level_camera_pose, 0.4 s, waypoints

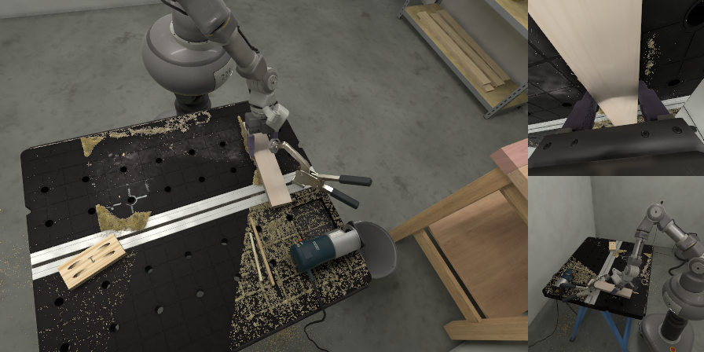R 122 800 530, 14 88 -44, 95 0 31, 64. Camera 823, 14 87 47, 99 -16 0
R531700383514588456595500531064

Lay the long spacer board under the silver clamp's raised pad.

R531701382515588456595500531094
